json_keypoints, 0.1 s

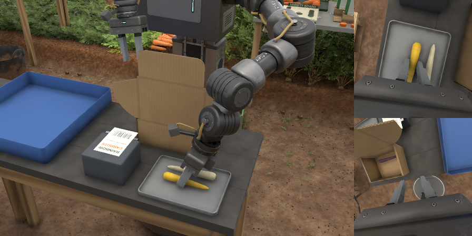R 397 -7 212, 20 21 -96, 7 -98 -20, 40. L 637 291 22, 10 -37 -92, -99 -10 -7, 20. Base. Camera 1280 588 671, -75 -37 -55, -45 89 1
{"right": {"points": [373.6, -33.2, 327.3, 394.9, 21.7, 218.6, 399.2, -36.5, 206.4]}, "left": {"points": [625.2, 335.1, 133.0, 617.1, 289.1, 20.7, 657.1, 292.9, 23.4]}, "base": [0.0, 0.0, 0.000]}

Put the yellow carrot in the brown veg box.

{"right": {"points": [373.6, -33.2, 327.3, 394.9, 21.7, 218.6, 399.2, -36.6, 206.4]}, "left": {"points": [625.1, 334.6, 133.5, 620.5, 288.9, 21.3, 653.7, 292.1, 23.7]}}
